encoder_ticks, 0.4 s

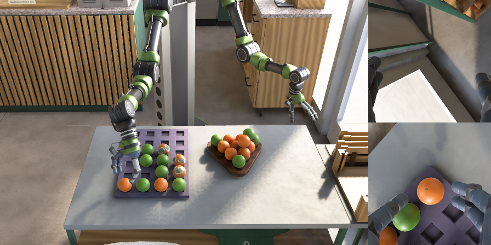R joints 48 48 53 26 -65 112, 601 -763 845, 6 -33 -94, -99 -17 0, 61, tips 0 -39 145, 12 38 147, -12 38 147. L joints 0 25 72 0 -102 0, 687 221 704, 57 0 -82, -82 0 -57, 126, tips 0 75 145, 12 -74 147, -12 -74 147. Torso joints 510. Camera 1500 -1181 1781, -64 50 -59, 62 79 -1
2591,2593,2653,2348,1305,3319,61,0,-39,145,12,38,147,-12,38,147,2049,2330,2866,2046,888,2047,126,0,75,145,12,-74,147,-12,-74,147,510

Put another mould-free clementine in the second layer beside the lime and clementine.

2591,2589,2588,2365,1367,3284,61,0,-39,145,12,39,147,-12,39,147,2049,2330,2866,2046,888,2047,126,0,75,145,12,-74,147,-12,-74,147,510
